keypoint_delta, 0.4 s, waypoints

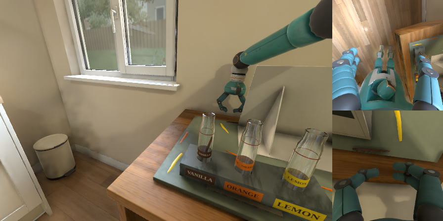R 305 237 601, -8 100 0, -97 -7 23, 27, tips 0 -26 130, 12 18 131, -12 18 130. L -223 -136 154, -1 100 0, 70 0 72, 126, tips 0 75 145, 12 -74 147, -12 -74 147. Base. Head -46 21. Camera 293, 0 36 93, 100 0 0

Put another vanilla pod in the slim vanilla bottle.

R500503494492499508504499485t500505499i500498500m500499500 L500500500 E501500
